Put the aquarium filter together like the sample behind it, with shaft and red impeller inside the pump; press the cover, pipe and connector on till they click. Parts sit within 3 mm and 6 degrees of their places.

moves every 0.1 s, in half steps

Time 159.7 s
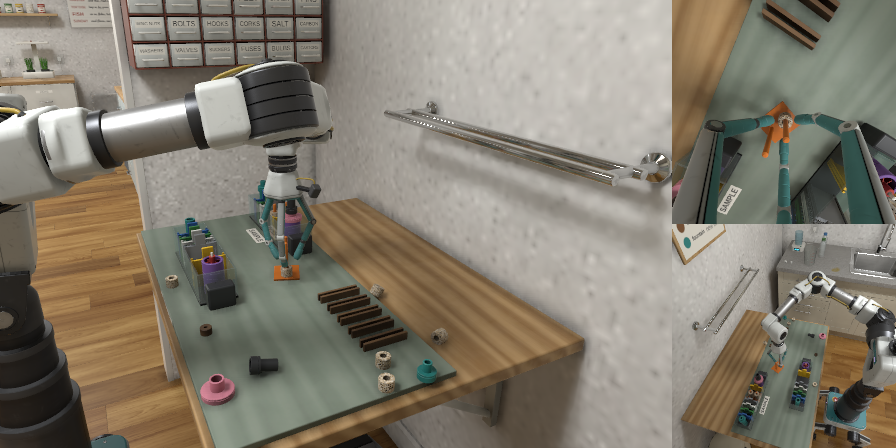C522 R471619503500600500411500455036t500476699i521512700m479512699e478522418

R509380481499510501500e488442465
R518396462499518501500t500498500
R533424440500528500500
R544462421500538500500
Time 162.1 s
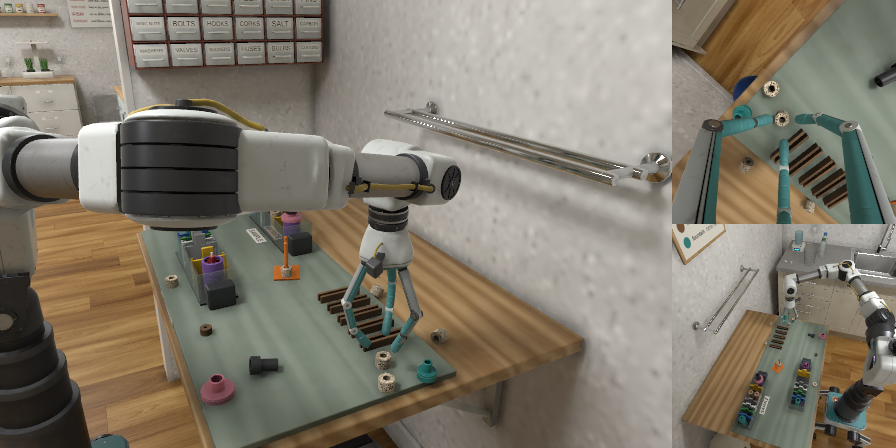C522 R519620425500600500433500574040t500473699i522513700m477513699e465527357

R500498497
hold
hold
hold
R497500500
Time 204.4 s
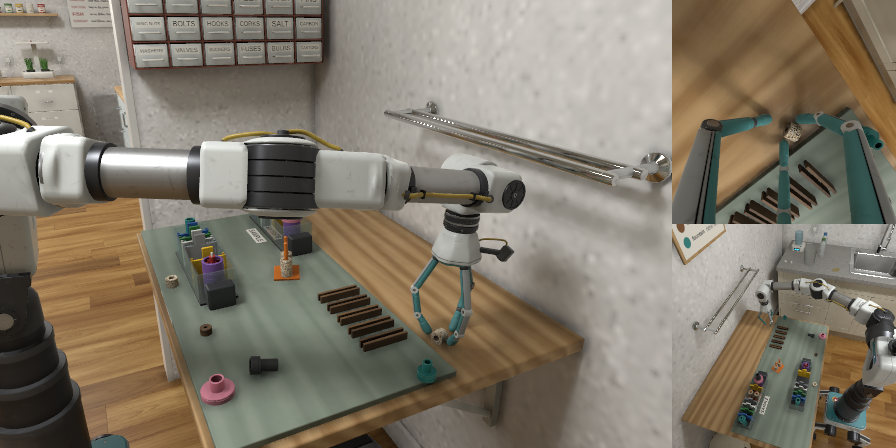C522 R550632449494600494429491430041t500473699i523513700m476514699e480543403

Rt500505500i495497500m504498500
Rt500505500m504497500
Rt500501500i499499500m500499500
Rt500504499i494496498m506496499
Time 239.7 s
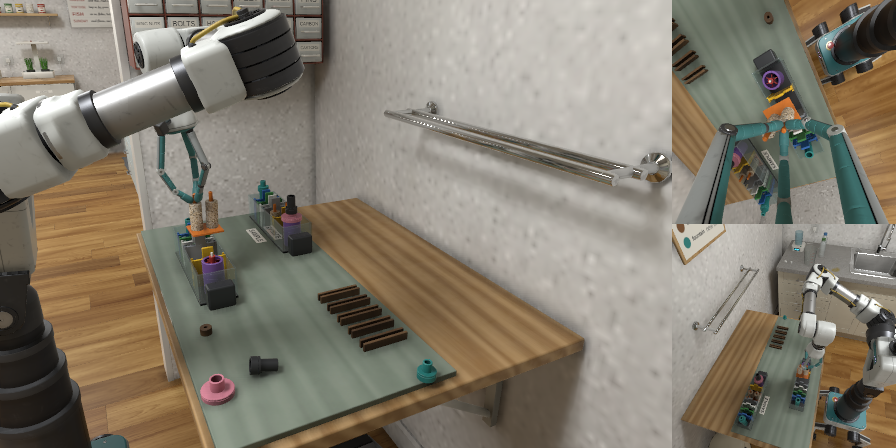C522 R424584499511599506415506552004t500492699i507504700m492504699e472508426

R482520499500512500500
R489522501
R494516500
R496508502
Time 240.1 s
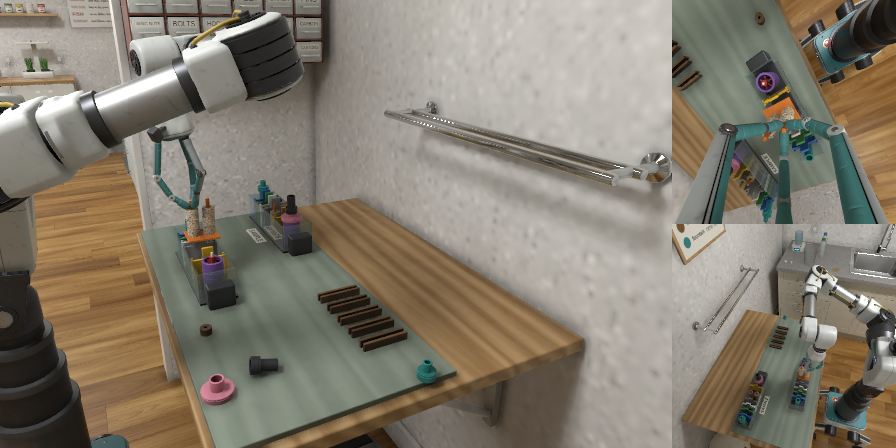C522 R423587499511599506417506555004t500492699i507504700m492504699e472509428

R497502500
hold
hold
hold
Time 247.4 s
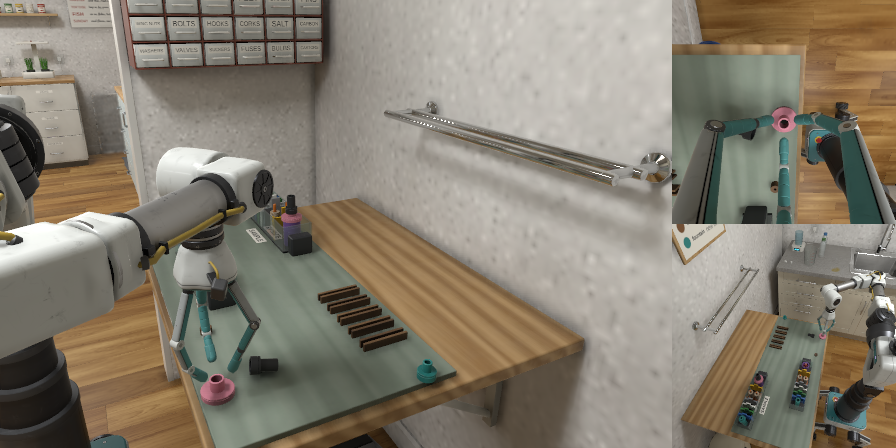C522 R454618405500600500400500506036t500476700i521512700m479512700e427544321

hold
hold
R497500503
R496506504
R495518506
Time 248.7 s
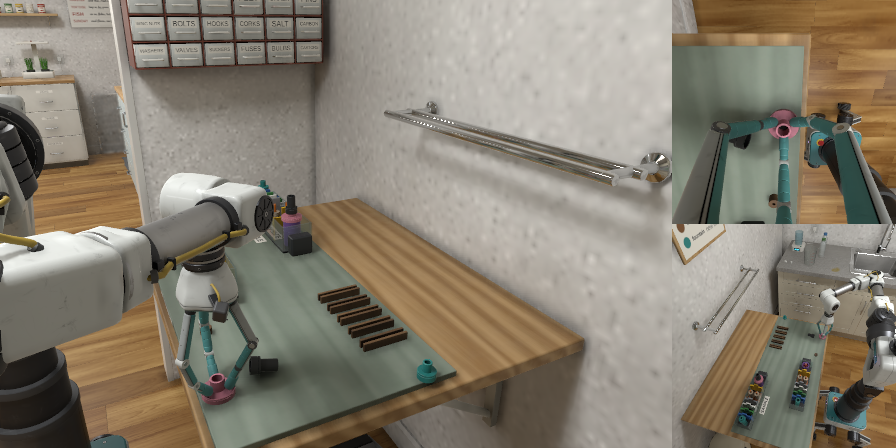C522 R454627406500600500400500506020t500483700i514508700m485508700e429544322

Rt500502499i497498499m502499499
Rt500507497i490494496m510495496
Rt500514495i482489492m518490492
Rt500517494i478487490m522488491
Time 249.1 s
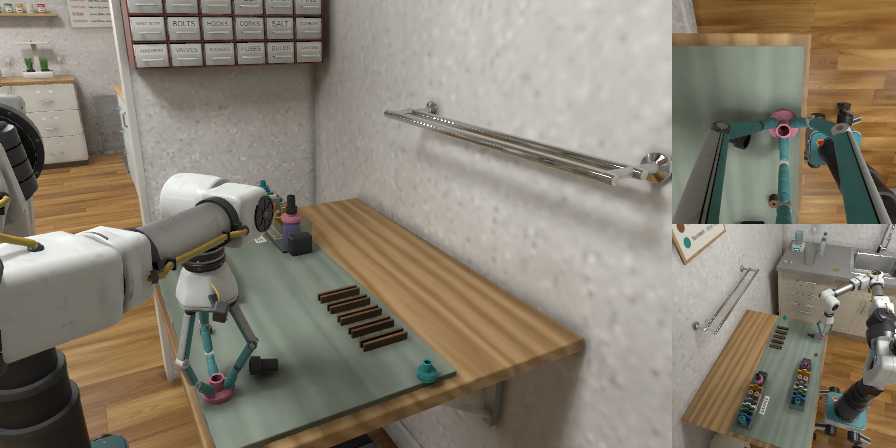C522 R454627406500600500400500506017t500484699i512507700m487507699e429544322

hold
R497496500
R497492500m521488491
R496482504t500515495
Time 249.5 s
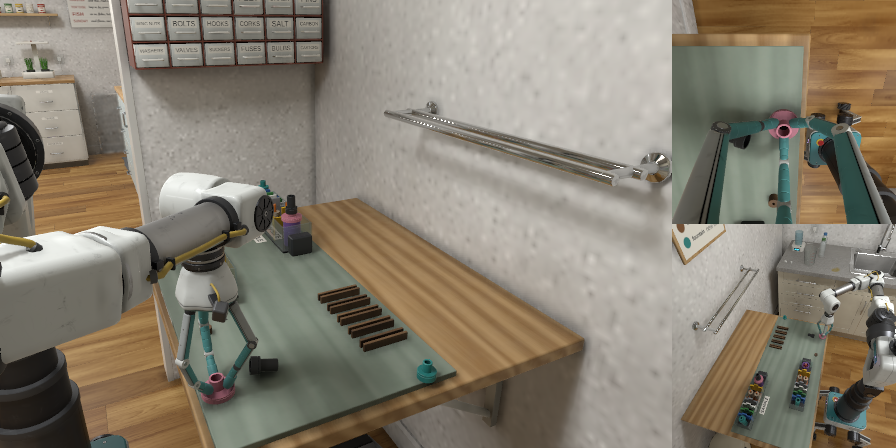C522 R454627406500600500400500506017t500485699i512508700m487507699e429544322

R496466510
R492454530
R486450557
R476452586
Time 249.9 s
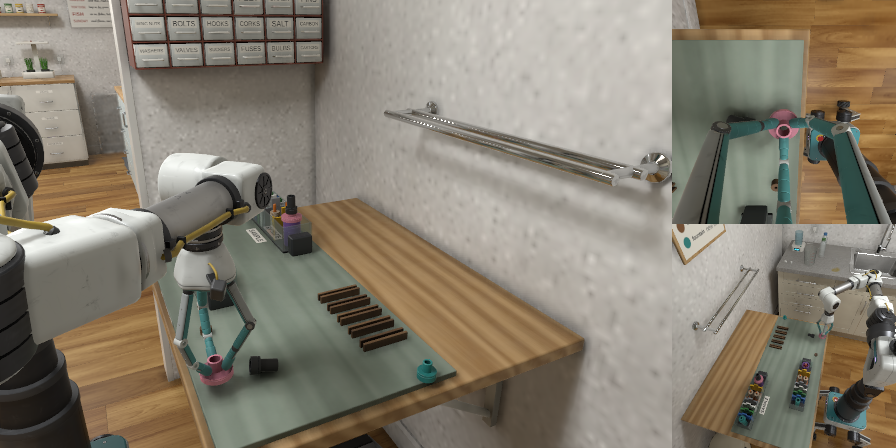C522 R452620412500600500400500506017t500485699i512508700m487507699e433543324

R473456610e617462585
R468458622
R465458628
R464456632
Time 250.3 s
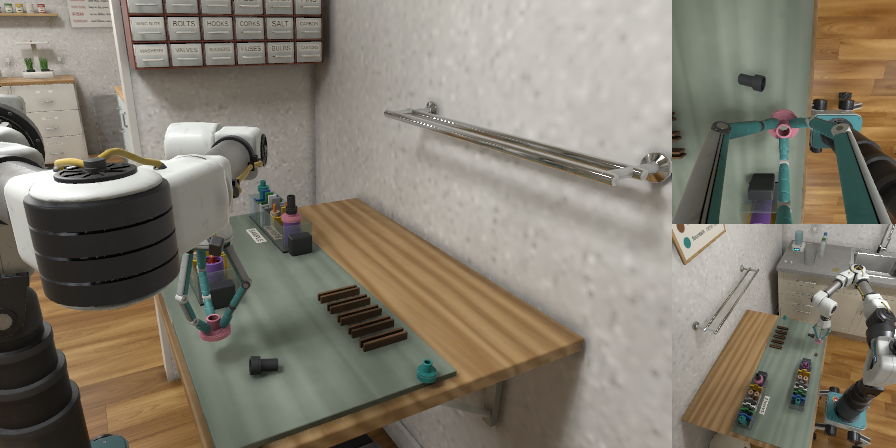C522 R449614428501600500400501506017t500485699i512508700m487507699e454536341

R464456632e600448645
R463456633
R464458632
R464458632
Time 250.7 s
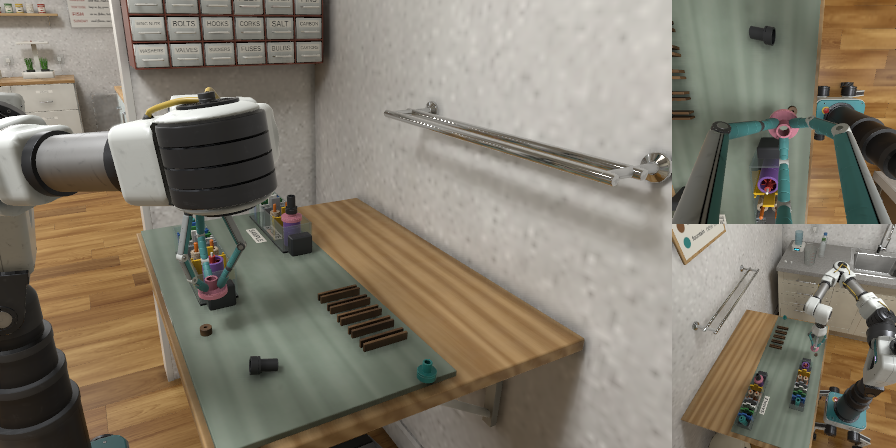C522 R442607453501600499400501506017t500485699i512508700m487507699e470527367

R464458632e544460648
R464458629e530458646
R465460625
R469466612
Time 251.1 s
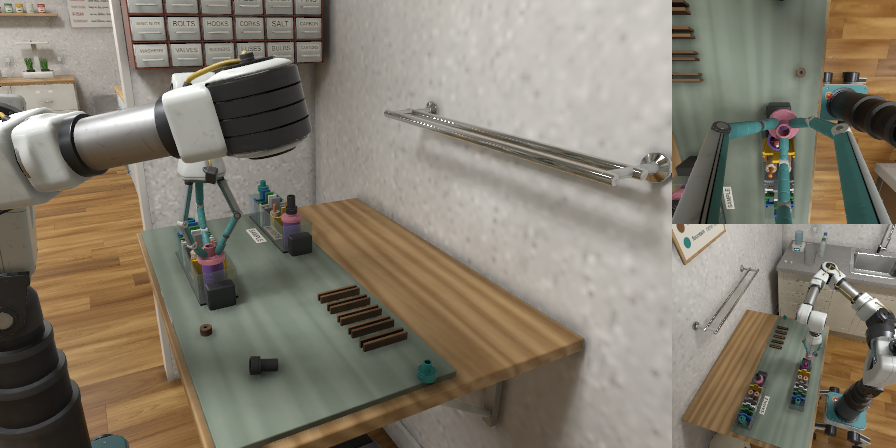C522 R437600473500600499400500506017t500485699i512508700m487507699e477520393

R472474596
R479490573
R485508549
R491518524
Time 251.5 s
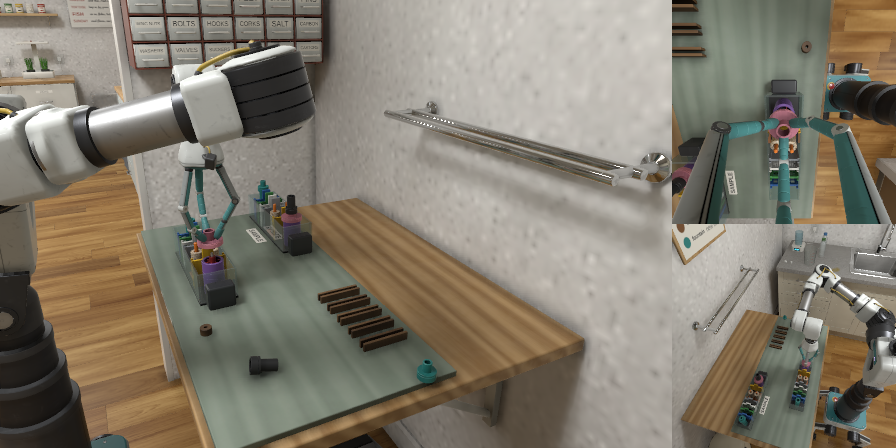C522 R434599485500600500400500506017t500485699i512508700m487507699e477518408

R495518512
R497510503
Ri480486490m522489491
hold
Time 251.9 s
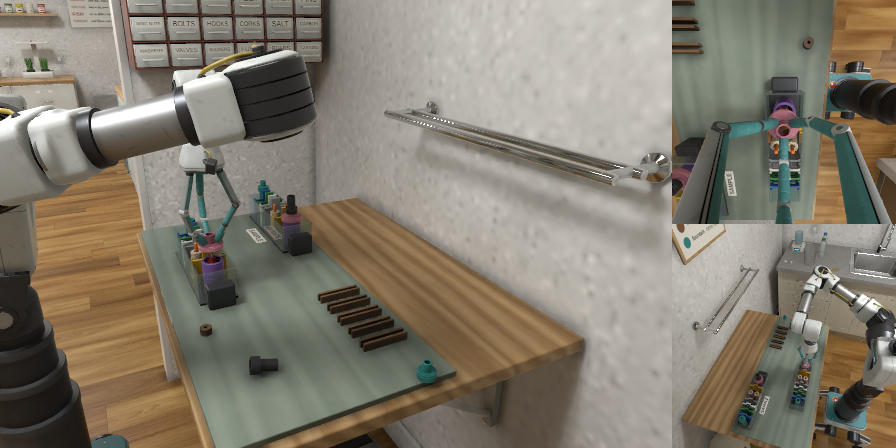C522 R434601486500600500400500506017t500485699i512507699m487508699e478519410

R497500500
hold
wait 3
R497502500
R498506496
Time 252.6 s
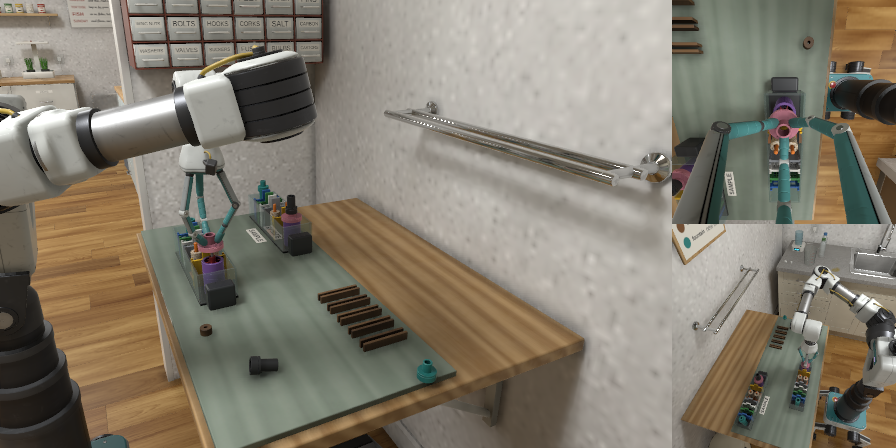C522 R434602486500600500400500506017t500485699i512507699m487508699e478519409

R500516492499500501500
R504524487
R502530489
R502530491
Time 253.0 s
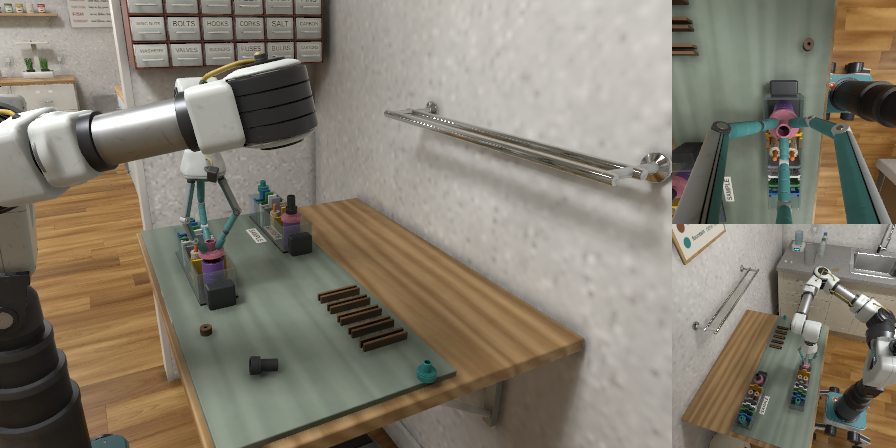C522 R435605484499600500400499506017t500485699i512507699m487508699e478522408

R498524496i479487491m521488491
R499516499
R497508500
hold
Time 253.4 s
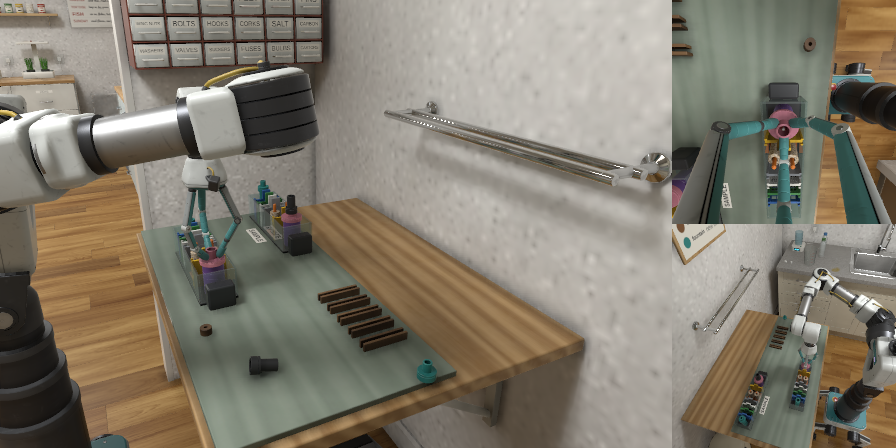C522 R435609483499600500400499506017t500485699i512507699m487507699e479524408

hold
hold
R497500503
R497502503
R497508503
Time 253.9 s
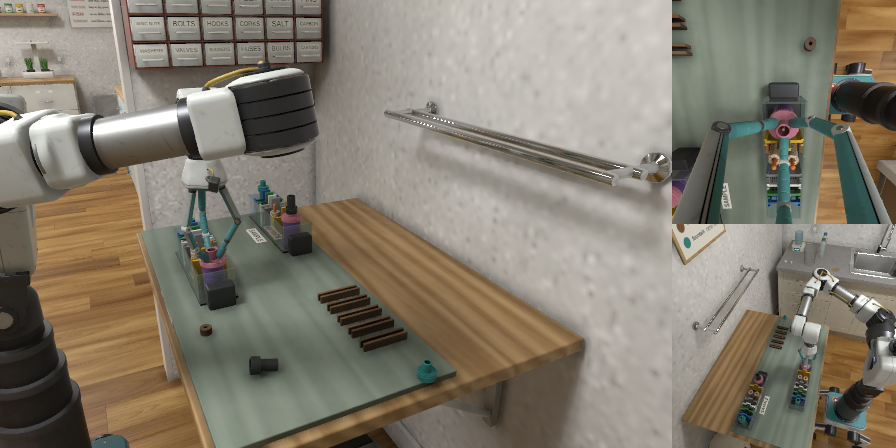C522 R435609483499600500400499506017t500485699i512507699m487507699e479524408

R497514500
R497518500
R499522501
R499524501
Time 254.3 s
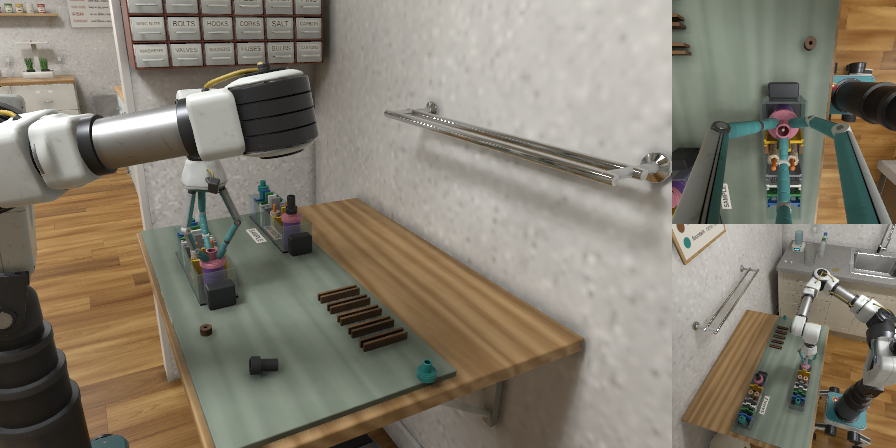C522 R435610483500600500400500506017t500484699i512507699m487507699e479524408

R499526501
hold
hold
R499512501t500512497i484491495m515492495
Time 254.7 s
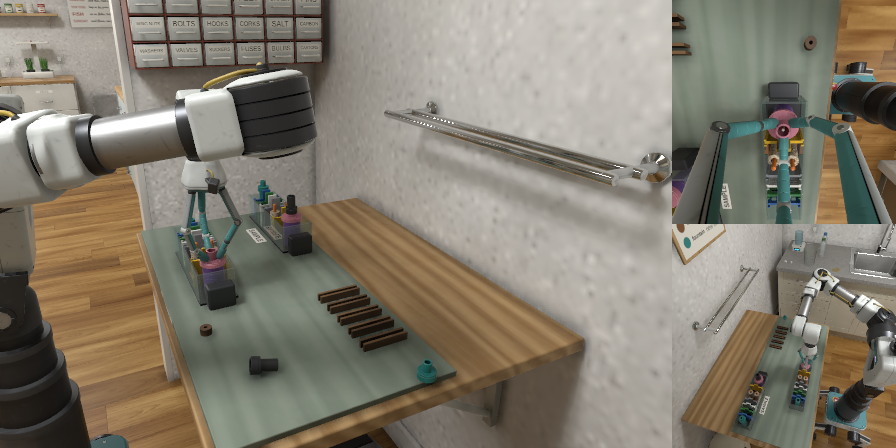C522 R435610483500600500400500506017t500484698i512507698m487507698e479525408

R499500501t500504499i494497499m505497499e500498494
R499496501t500499500i501500500m499500500e500494492
R497494500t500499500i501501500m499501500e498494493
R497494500t500498500i501500500m499501500e500498492
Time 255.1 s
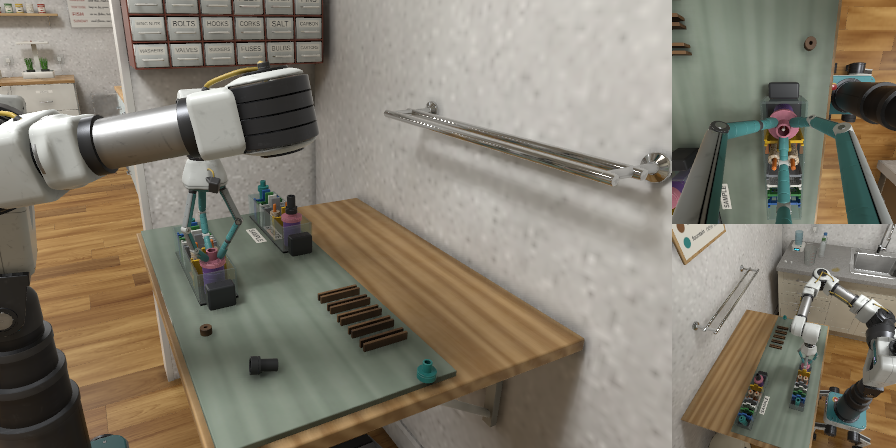C522 R435609484499600499400499506021t500483699i514508699m485508699e479524408

Rt500498500i501500500m498501500e500498492
Rt500496500i503501500m497501500
Rt500498500m498501500
Ri503502500m498501500
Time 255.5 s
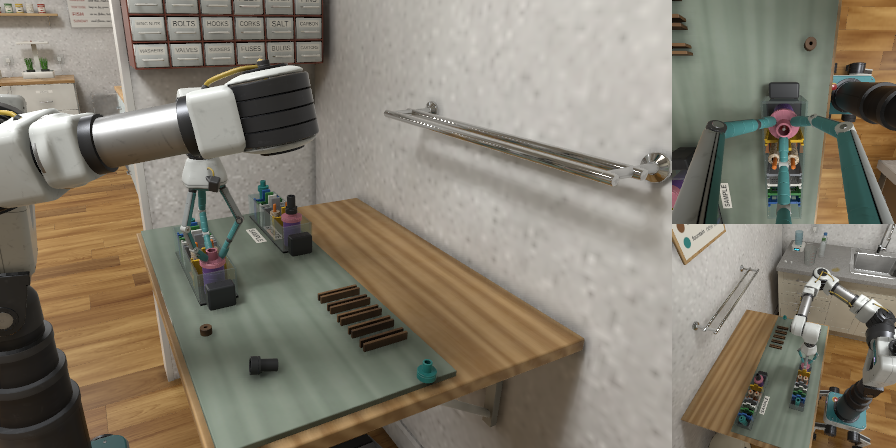C522 R435609484499600500400500506027t500479699i516509699m483509699e479523408

Rt500499500i503502500m498501500
R497496500m498502500
R497492500t500498501
R497480500
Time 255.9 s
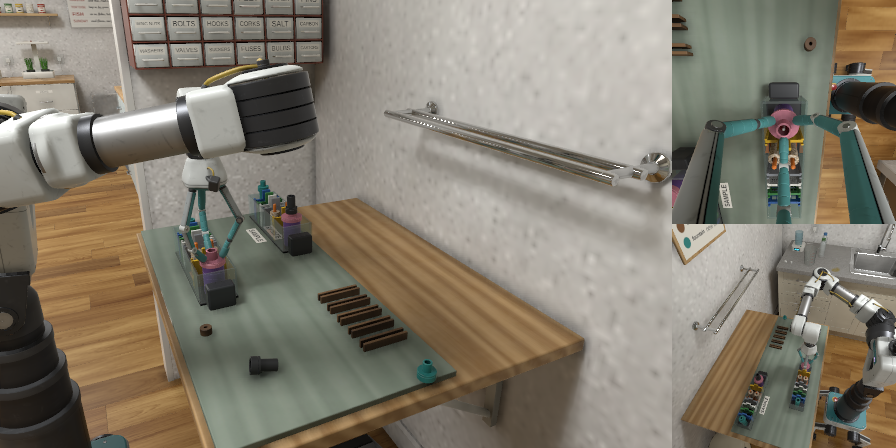C522 R435609483499600500400500506031t500478699i519511699m481511699e478523408

R497464500
R504450490500500503500t500495500i504503500m496503500
R516444474499504504500
R533456449498506509500m496502501
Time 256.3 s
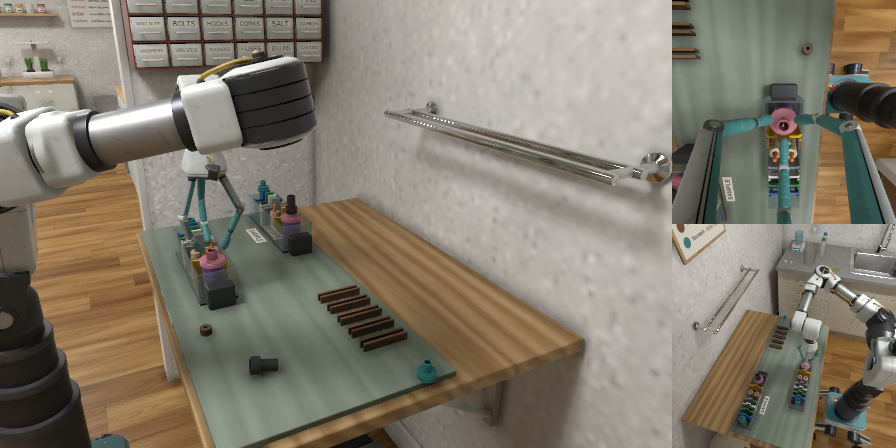C522 R436602482498600500400498506039t500473700i522513699m478513699e478520404

R549480425496510513500
R562502405495512517500
R568518392494514519500e476540354
R574524386494514519500
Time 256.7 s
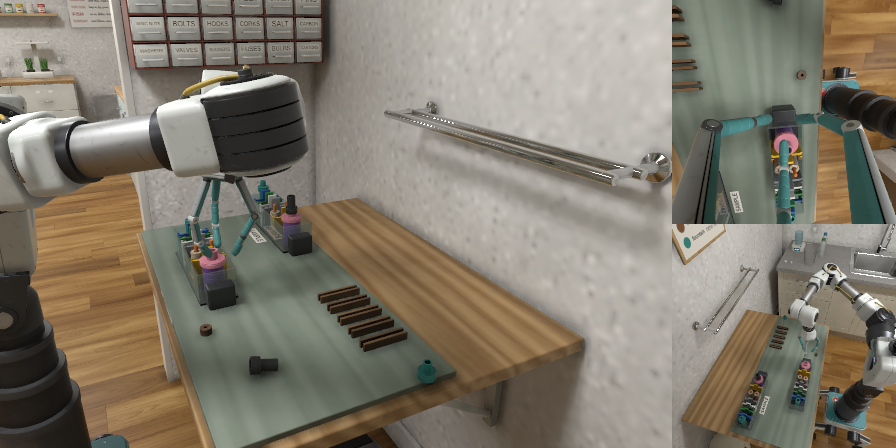C522 R445601468490599498401490513042t500472700i523514699m476514700e476525384

R574524383494514519500
R574526383494514519500
R574526383492514517500
R575526385491514519500
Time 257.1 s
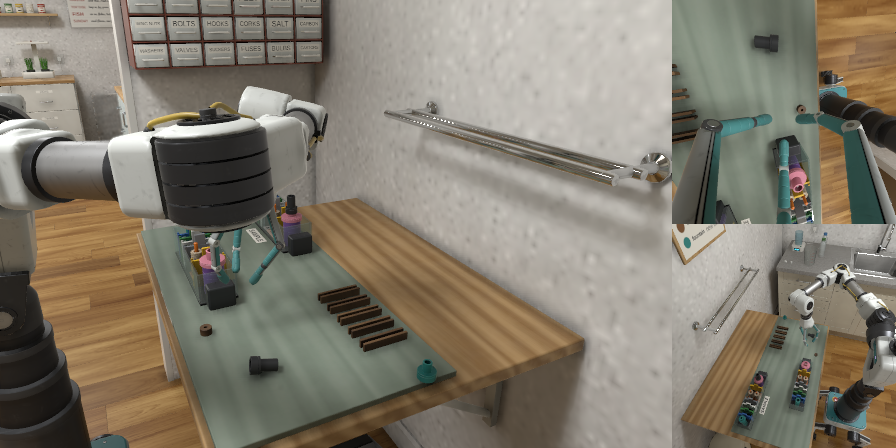C522 R457605449479598496404480521042t500472700i523514699m476514700e469532363

R574526386491514519500
R571524392492512517500
R565522399492512515500
R553518415492510512500
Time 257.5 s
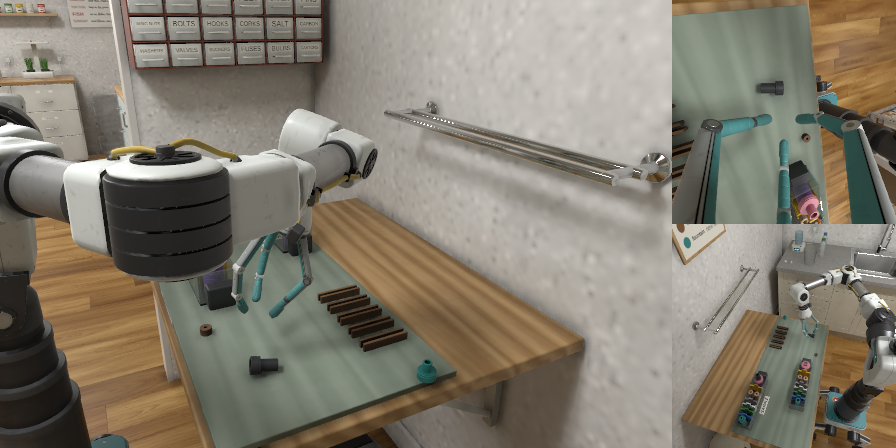C522 R468609431468595495409471529042t500472700i523514699m476514700e462537351

R541514434492508509500e483506477
R528508455495504506500e488500484
R516502474497502503500
hold
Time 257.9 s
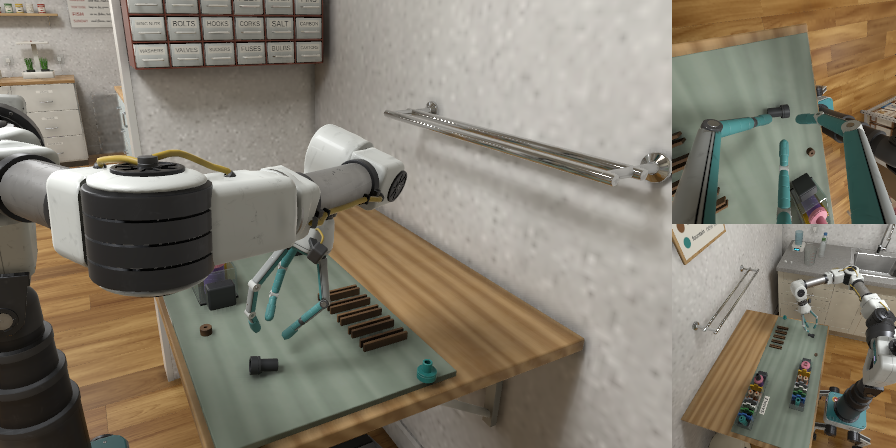C522 R474611421463593493411468533042t500472700i523514699m476514700e459537348

R501498496
hold
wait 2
R496498502
hold
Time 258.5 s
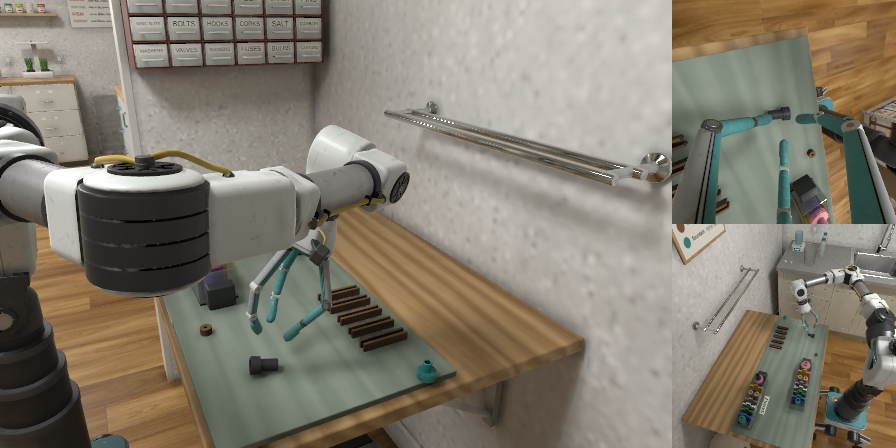C522 R474611421463593493411468533042t500472700i523514699m476514700e459537347

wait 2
R497500500
R494504500500498500500
R488516495500496500500
R483530492500492500500
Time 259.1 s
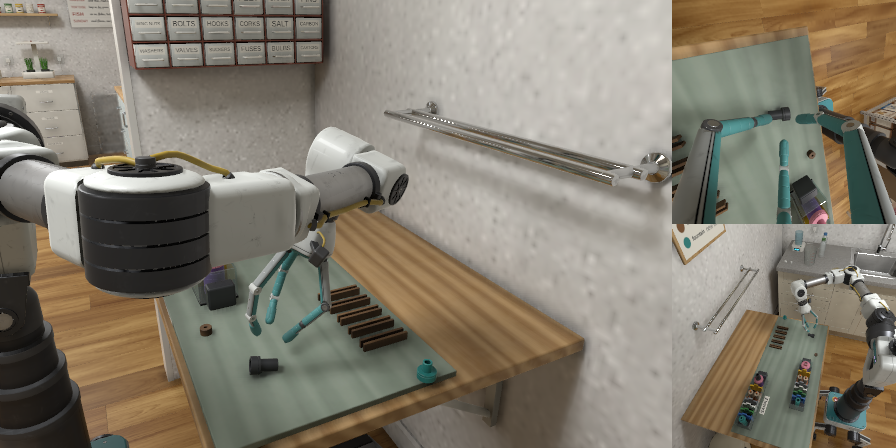C522 R474612420463593492411467532042t500472700i523514699m476514700e459537347

R481546491500492500500
R484556494500492500500
R487558496
R493554499
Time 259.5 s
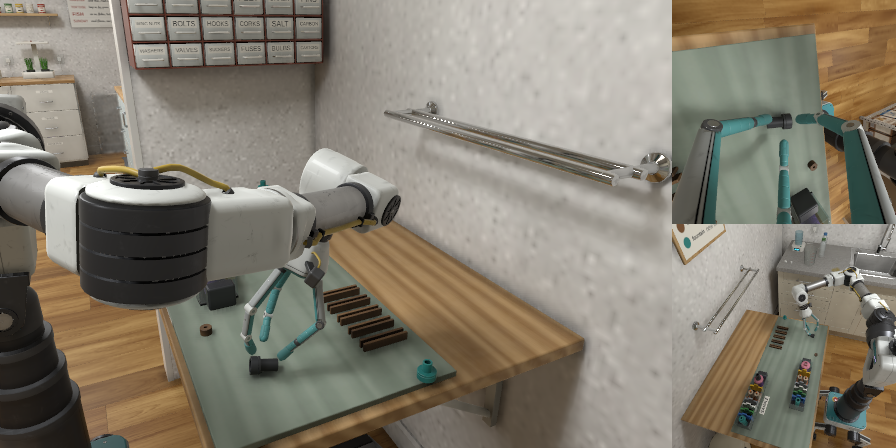C522 R472619419463593491410467529042t500472700i523514699m476514700e459540347

R494546500
R497536500t500503500i498499501m503498500
R497526500t500505500i496498500m505497500
R499514501t500505500m505497500
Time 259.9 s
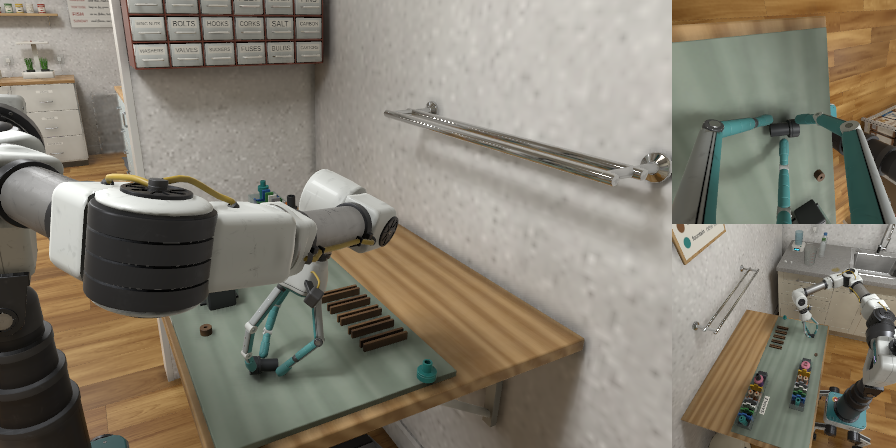C522 R471628419463593491410467528037t500475700i522513700m478512700e459542347

Rt500505500i495497500m505497500
Rt500504500m504498500
Rt500501500i499499500m502499499
Rt500504498i494497497m507496497
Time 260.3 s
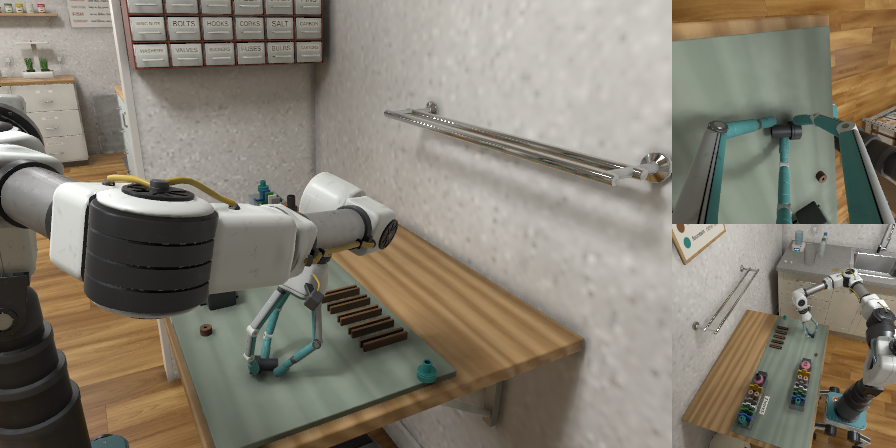C522 R471628419464593491410467528030t500480699i520511700m482511700e459542347

Rt500508497i488494495m512493495
Ri488494496m513493496
Rt500503499i493497498m508495497
R497498500
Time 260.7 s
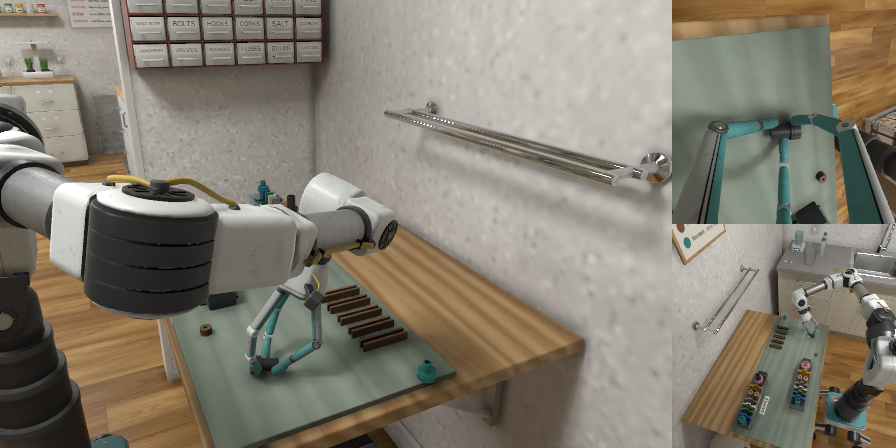C522 R471629419464593491410467528025t500483698i518508698m482510699e459542347

R497496500
R497494500
R499482501m509496498
R499468501501498499500
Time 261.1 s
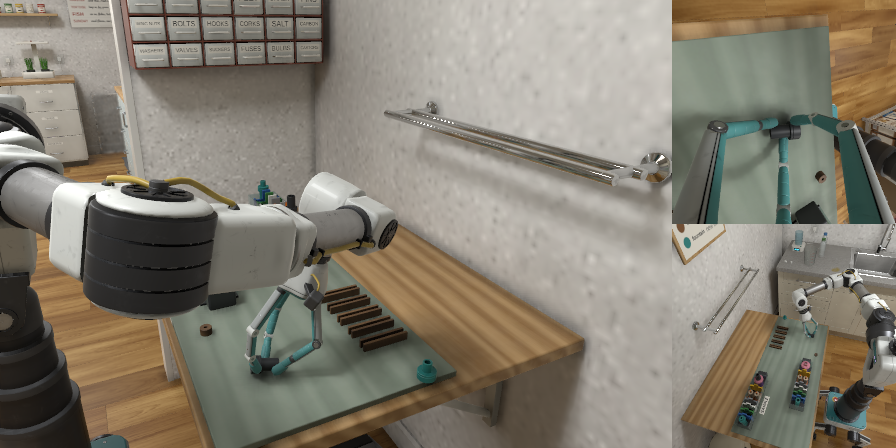C522 R471628419464593491410467528025t500483698i518507698m482509699e459542347

R499462504507494498500
R500468506514490496500
R503478506522484496500
R506486508531478493500
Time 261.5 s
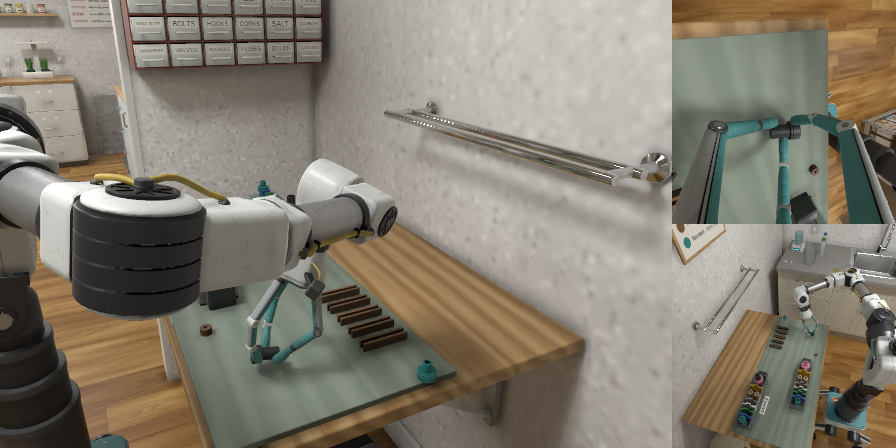C522 R472623420465594495408467522025t500483698i518507698m482509699e457541345

R506492508536474493500
R505494510539472490500
R508496510539472490500
R509496511539472487500
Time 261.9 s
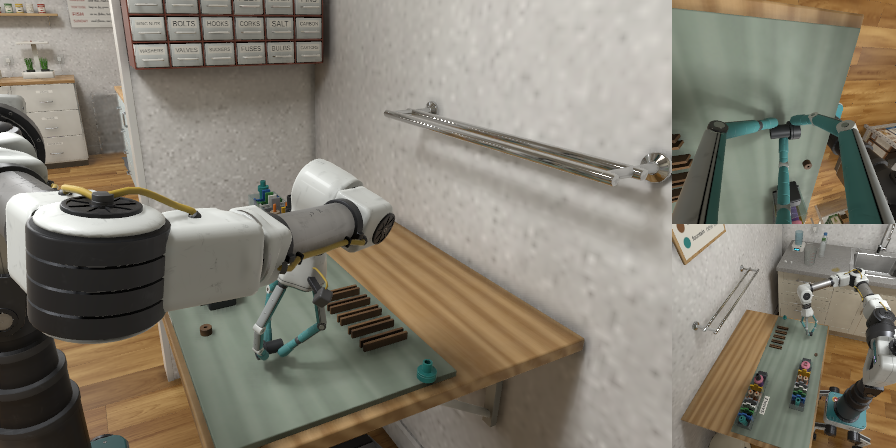C522 R473622422469595510405469501025t500483698i518507698m482509699e451542338

R508496510539472484500
R506496511539472484500
R508496510539472481500
R509498511537472480500
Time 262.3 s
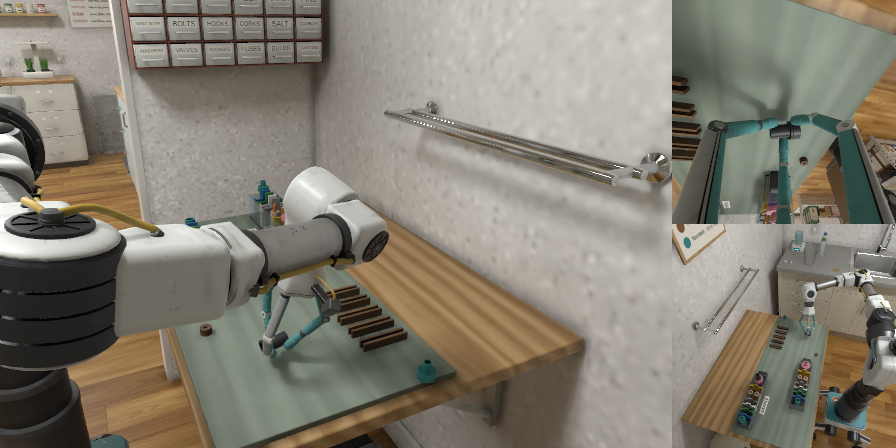C522 R475622425475593526404480480025t500483698i518507698m482509699e445543332

R509498511537472480500
R506496511536472478500
R506498511537474477500
R508498510536474476500
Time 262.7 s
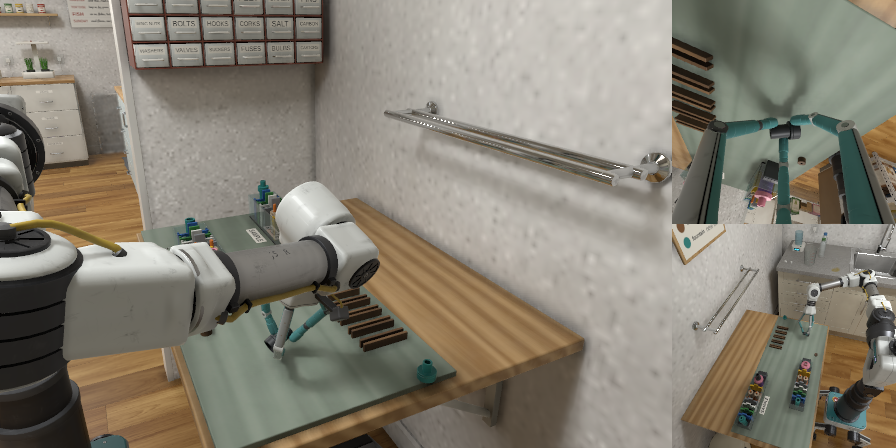C522 R477622428480589541408497462025t500483698i518507698m482509699e438544328

R508498510537474474500
R508498510535474473500
R508500512534476471500
R508500512533476470500
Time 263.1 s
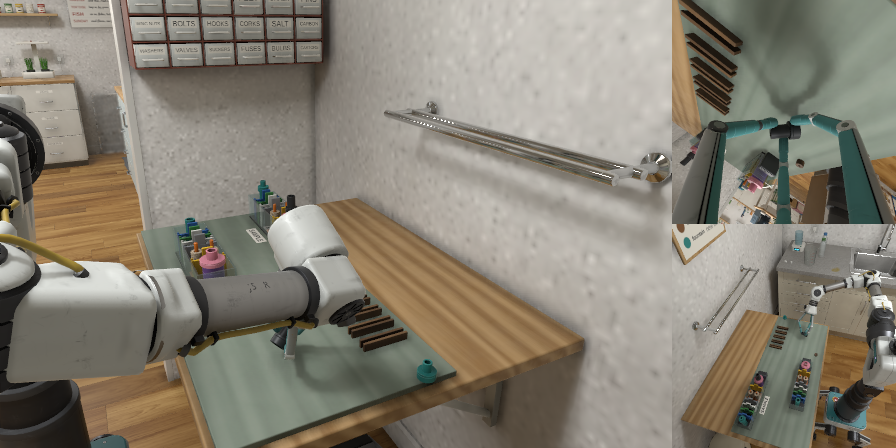C522 R479622430485582556415519451025t500483698i518507698m482509699e432544324

R508500512533478470500
R508500512534478469500
R508500512532478467500
R506500511534480466500
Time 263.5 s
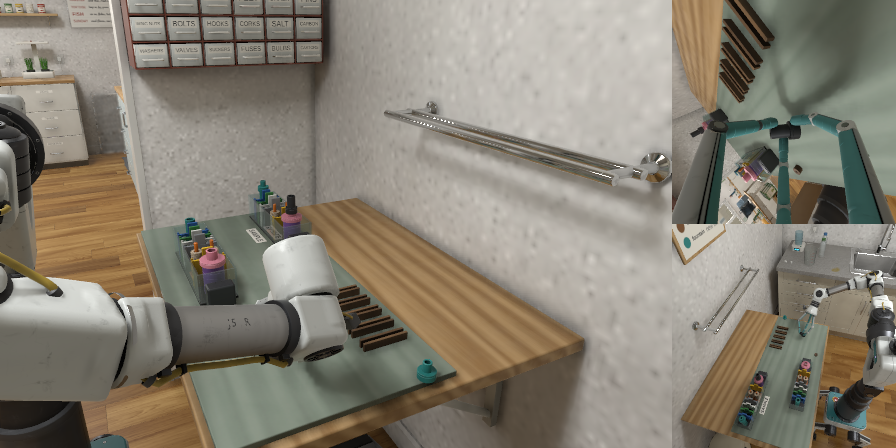C522 R481621433490572569427542446025t500483698i518507698m482510699e428544321

R508500512531482466500
R506500511531484466500
R508502510525486469500
R506506508523488472500
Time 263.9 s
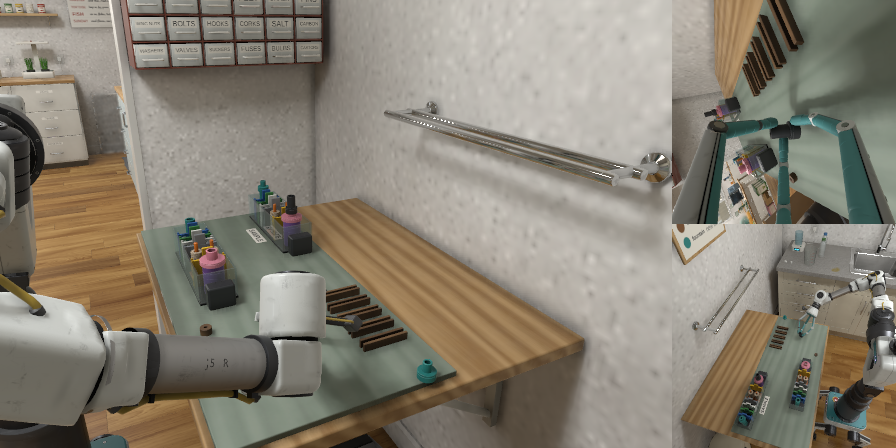C522 R483621435495561579442563448025t500483698i518507698m482510699e425545320

R505512507517490478500
R500522506511494485500
R499526504505498491500
R497522503
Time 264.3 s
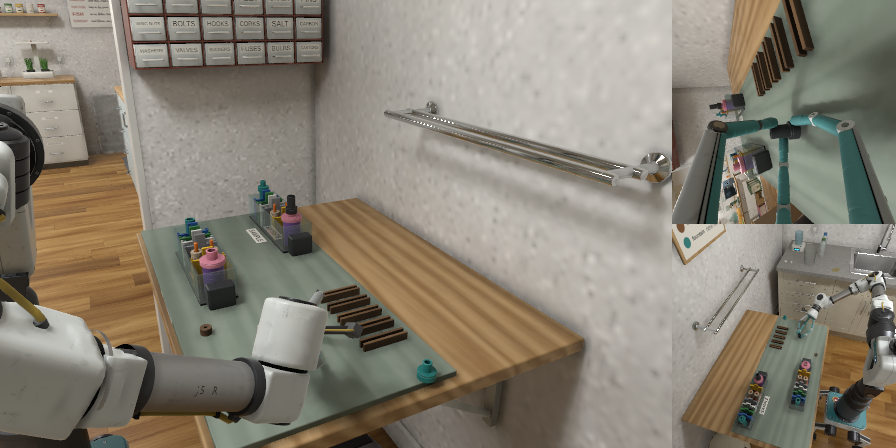C522 R484624437497555584451572451025t500483698i518507698m482510699e426545321

hold
R497504500
hold
hold
